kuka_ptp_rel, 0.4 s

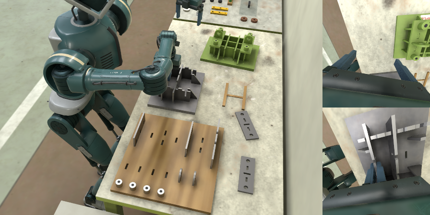R joints 97 -1 -95 97 -84 83 8, 335 100 914, 0 1 -100, 100 0 0, 6. L joints 0 115 2 108 -66 84 -94, 360 440 1019, -1 1 -100, 93 -36 -1, 110. Torso joints 344. Base. Camera 589 -1012 1875, -17 68 -71, 97 25 0

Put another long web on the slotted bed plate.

R: PTP_REL {A1 -0.23, A2 0.00, A3 -0.19, A4 -0.10, A5 -0.17, A6 -0.18, A7 -0.10}
R: GRIP(15.6)
L: PTP_REL {A1 -0.17, A2 0.02, A3 0.09, A4 -0.07, A5 0.01, A6 -0.05, A7 -0.03}
